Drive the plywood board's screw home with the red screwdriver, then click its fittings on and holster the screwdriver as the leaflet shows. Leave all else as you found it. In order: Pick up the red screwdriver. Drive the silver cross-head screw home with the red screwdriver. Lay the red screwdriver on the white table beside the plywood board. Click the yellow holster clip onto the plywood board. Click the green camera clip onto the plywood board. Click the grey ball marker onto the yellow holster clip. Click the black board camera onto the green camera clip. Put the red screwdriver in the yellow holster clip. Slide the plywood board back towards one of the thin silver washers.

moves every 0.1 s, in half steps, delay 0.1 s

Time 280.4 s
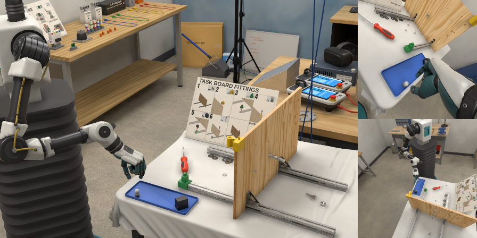C525 R447748653500600500600500495016t515525625i515568625m506543574r490540566l479539559e348698625

R503518504
R503538504
R503552504
R503560504
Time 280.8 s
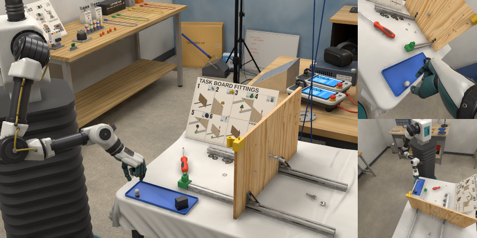C525 R447751653500600500600500495016t515525625i515568625m506543574r490540566l479539559e347699627

R503556504
R501548503
R502538501
R502526501
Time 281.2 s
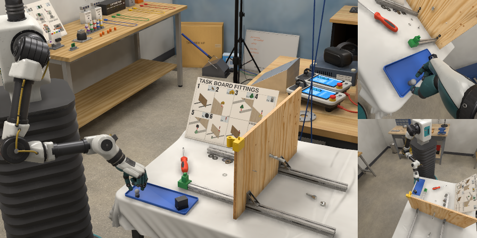C525 R448762653500600500600500495016t515525625i515568625m506543574r490540566l479539559e347702632

R501516503
hold
hold
hold
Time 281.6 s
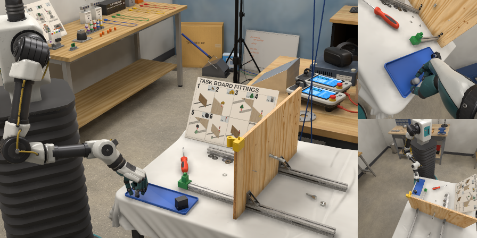C525 R448766653500600500600500495016t515525625i515568625m506543574r490540566l479539559e347703634

R500500500t500507499i500496500
R500500500499500502500
hold
Rt500504500i500496500
Ri500496500
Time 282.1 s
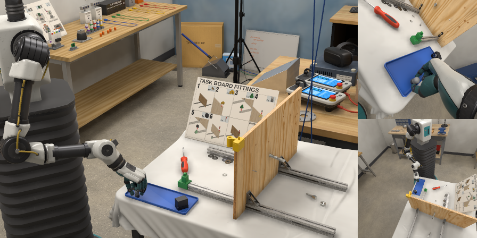C525 R447766653499600500600501495009t515531624i515565625m506543574r490540566l479539559e347703634

Rt500502500i500496500
Rt500504500i500496500
Ri500496500
Rt501506498i501493498
R502494501t501506498m500500498r500500499l500500499
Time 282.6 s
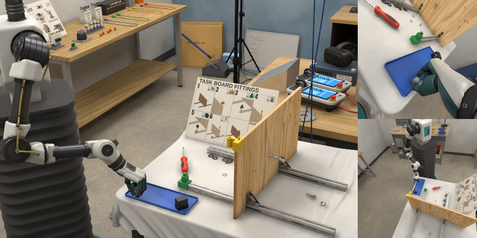C525 R448766653499600500600501495004t515533625i515561626m506543574r490540566l479539559e347703634

R502486501t501508498i501492498r500500498l500500498
R502468501t501508498m500500497
R501450503t501509498i501492498r500501498
R511432501t501510497i502491497m500500498l501500499
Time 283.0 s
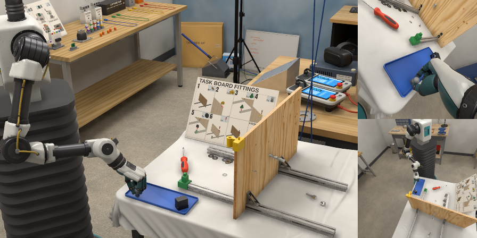C525 R448764653499600500600501495002t515535624i516559625m506544572r490540564l478539558e347702633

R524424496498500499500t501511497i502489497r500501498
R542420491497502496500t501512496i502488496m500500498l500501499
R560420486495502496500t502514496i502487496l500501499
R572420483494504493500t502515495i502486495
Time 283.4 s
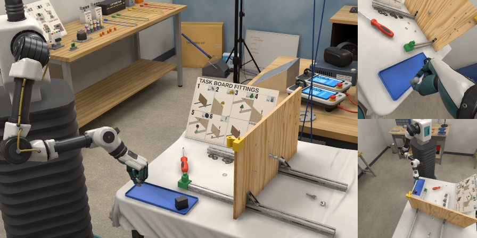C525 R451751652501600499600499494001t515535624i516559626m506544570r490541562l479539557e351700626

R577420483494504493500t502516495i502485494m500500499r500500499l500500499
R578418484495504491500t502517494i503484493
R580416485495504491500t502518494i503483493m500500499
R581414483495504491500t502519493i503482493r500500499
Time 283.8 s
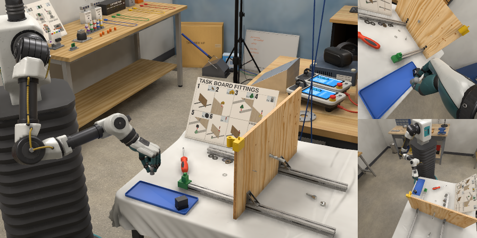C525 R463738649504600497600495492001t515535624i516558625m506544569r490541562l479540556e365698619

R580414480495506491500
R578414480495506491500t503521492i503480492m500500499l501500499
R580412480495506491500t503522491i504479491
R579412478496506494500
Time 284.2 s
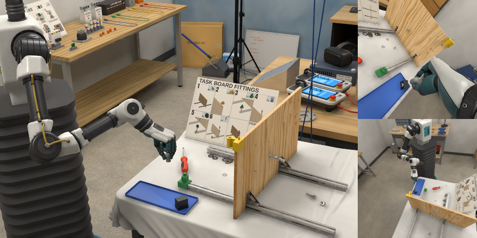C525 R481721644511599493599489489000t515536624i516558625m506544568r490541561l478540555e381693615

R577414477496508494500t503524490i504477490m500500499r500501499
R575416473496510494500t503524490i504476489l500501499
R575418473496510494500t504525489i504475488m500500499
R574418471497510496500t504526489i505474488m500500499r499500499
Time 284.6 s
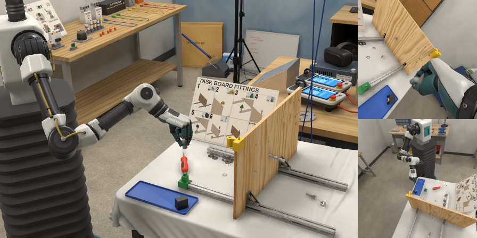C525 R496705639514599491598485484000t515536624i517558625m506544567r490542560l479540554e396689617

R572420470498510499500t504527488i505473487l500500499
R573422468500510500500t504528487i506472486m500500499
R574424464500512500500t504529487m500500499r500501499
R579430460501512503500t505530486i506471485m500500498r500501499
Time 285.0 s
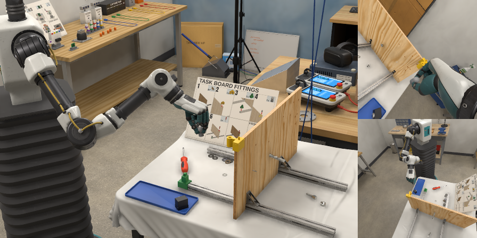C525 R508692634514598489596484479000t515536624i516558625m506544567r490542559l478541554e411685624

R582436457504512506500t504531485i506470484
R584450458507510508500t505532484i507469483r500500499l500500499
R581466459507508508500i507468483
R575484463507506508500t505533483i507467482
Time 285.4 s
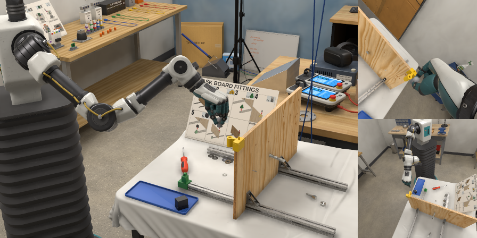C525 R526679625509599491595488471000t515537624i516558625m507544565r490542558l478541553e429674635

R564502468507504508500t505534483i507466481m500501499
R549514477508502506500t505535482i507465480r500501499l501501499
R526518488
R509514495t506536480i508464478
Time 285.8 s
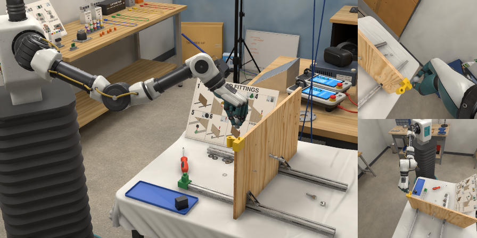C525 R538678620503600496595496468000t515537624i516558625m507545564r490542558l478541552e440659643

R497508501m500500499r500500499
Rt504529486i506470484l500500499
Rt503522491i505477490m500500498r500501498l499501499
Rt502517493i503481492
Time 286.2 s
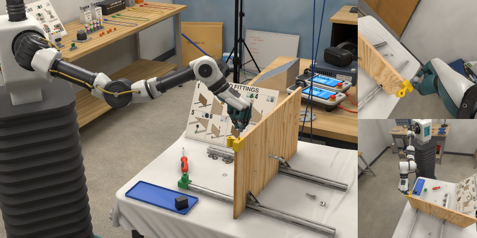C525 R540681619503600498595497468000t516537624i516558625m507545563r490543556l479542551e441658644

hold
R497496501500502500500l501500500
R496498500
R496500500
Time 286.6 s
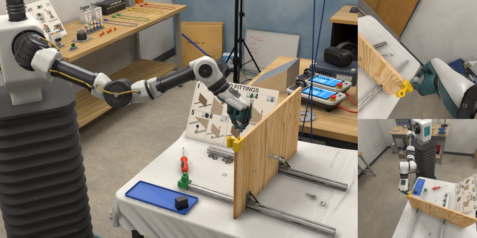C525 R540681619503600498594496467000t515536624i516558625m507545562r490544555l478543550e441658644

R492506498
R492512498499500497500
R490516498
R494516499
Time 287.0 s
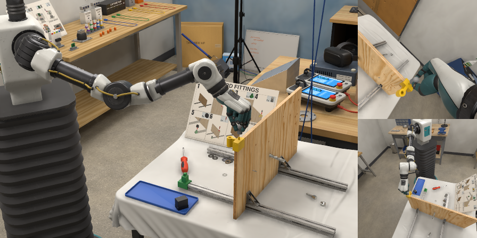C525 R540683618504600497594496467000t515536624i516558625m507545562r490544555l478543550e440660643

R496514500
R496512503
R496512503
R495514502t502519493m500500501r500499501
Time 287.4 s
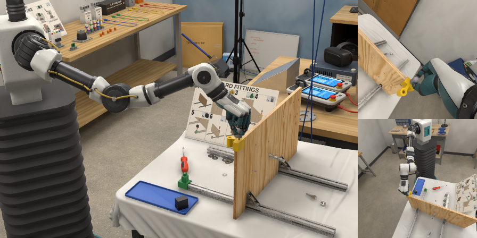C525 R540686618504600497594495467000t515536624i516558625m507545562r490544555l478543550e439662643

R496516503t503522492i504478491
R497508501t502519493i503481492
R496506503t503522492i504479491
Rt503526489i505475488
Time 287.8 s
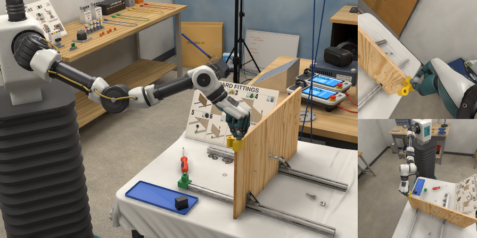C525 R539688618504600497594495467000t515536624i516557625m507545563r490543556l478542550e438663643

R496506503500500500500t504530486i506471485
Rt505534483i507468482
Rt506537480i508465478
Rt506539478i508463476
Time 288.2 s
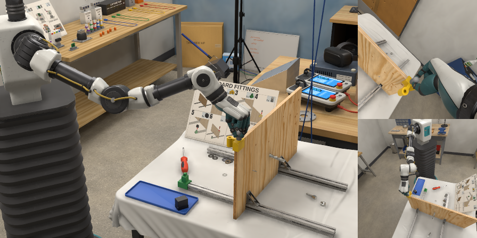C525 R539688618505600497594495467000t515537624i516557625m507545563r490543556l478542550e438663642

R498508504
R498510504t506538479i508463477
R498516504
R498522504
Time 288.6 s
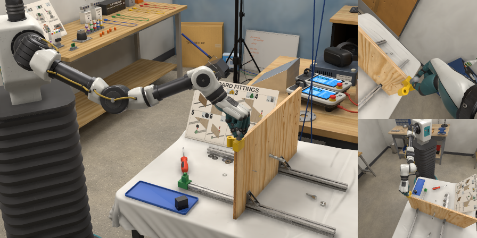C525 R539689618505600497594494467000t515537623i516557625m507545563r490543556l478542550e438663642

R498526504
R499528502
R499524502
R499522502
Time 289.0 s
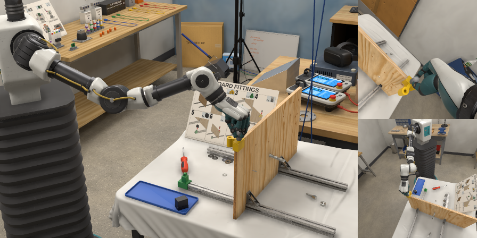C525 R539689618506600497594493467000t515537623i516557625m507545563r490543556l478542550e438664642

R499514502
R498504504
R498498504
R498492504
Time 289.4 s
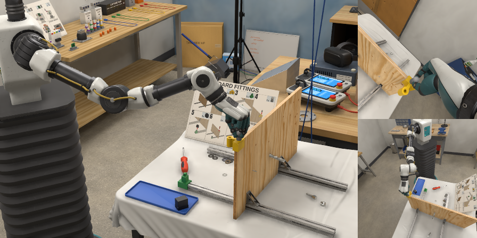C525 R539689618505600497594494467000t515537623i516557625m507545563r490543556l478542550e438663642

R498490504
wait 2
Rt503527488i505474487
Rt501507498i501493498
Rt500498500i500501500
Rt500497500i500504500
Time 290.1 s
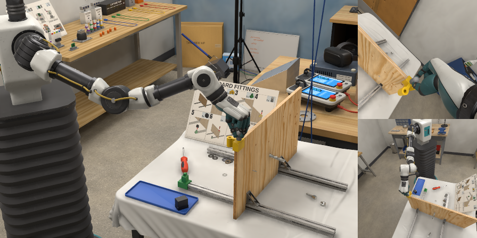C525 R539689618504600497594495467000t515536624i516557625m507545563r490543556l478542550e438663642

Rt500493500i499507500m500500501r500500501l500499501
Rt501487500i499514500m500498504r500500503l500498503
Rt501486500i499511500m500497505r500499504l501498506
Rt501493500i500506500m500500505r500498507l500499504
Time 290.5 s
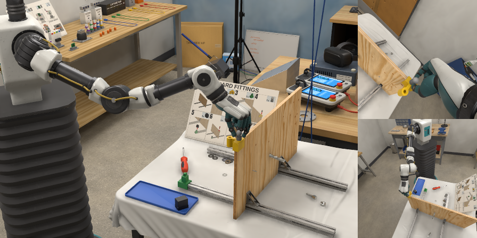C525 R540688618504600497594495467011t515529624i515565625m507545564r490543557l478541551e438663643

Rt500499500m500500506
Rm500501506r499500503l501498503
R496494500r500500502
R496488500r500500502l501499503
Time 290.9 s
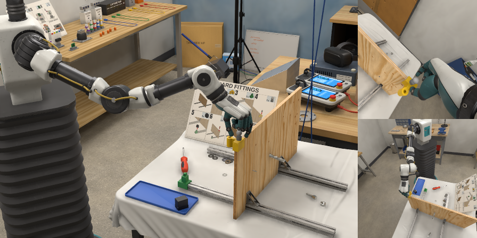C525 R539688618504600497594495467020t515522624i515571625m507543571r490541564l478540556e438663643

R496480503
R496466503m499500501
R496456503r500499501l500500501
R497450501
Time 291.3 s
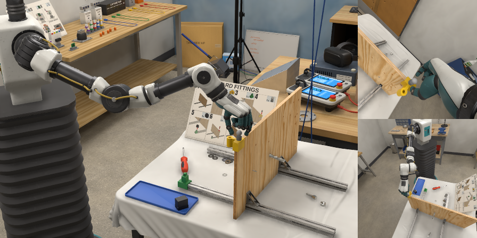C525 R539686618504600497594495467020t515522624i515571625m507544574r490541565l479539559e439662643

R496454500
R496462500
R495474502
hold
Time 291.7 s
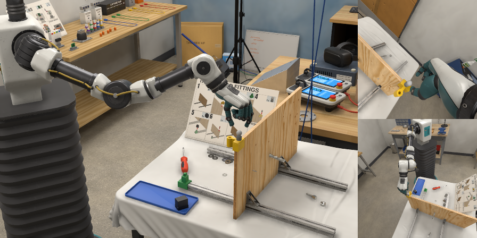C525 R539678618504600497594495467020t515522624i516571625m506544574r490540566l479539560e441659643

hold
hold
R497496501
hold
Rt500499501i500503501m500500502
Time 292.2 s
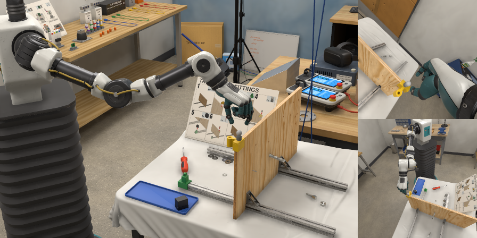C525 R539676618504600497594495467020t515522624i516571625m506544574r490540566l479539560e441658643

Rt499490502i501512502m500502516
Rt499478501i503522501m499514536
Rt500470499i504528499m498545547
Rt501474497i506523497m501559535
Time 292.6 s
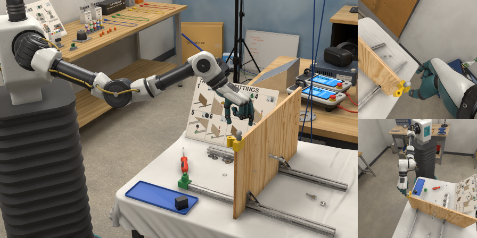C525 R540676618504600497594495467035t515513626i516583627m506545591r490540566l479539560e441658643

Ri506513497m502544515
Rm502526501
hold
Rt500502501i501500500m500498500
